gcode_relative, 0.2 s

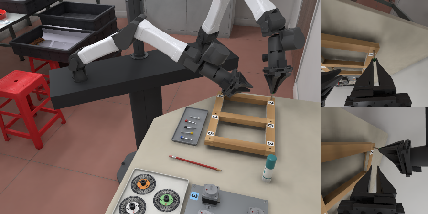R 462 291 103, 52 71 -47, 19 44 88, 15. L 484 384 80, 48 -12 -87, 26 97 1, 8. Camera 1215 -276 703, -77 22 -60, 32 95 -5

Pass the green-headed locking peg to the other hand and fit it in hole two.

T2 G91 G1 X-0.1 Y-0.1 Z-4.2 A0.0 B0.0 C0.0 S3.8
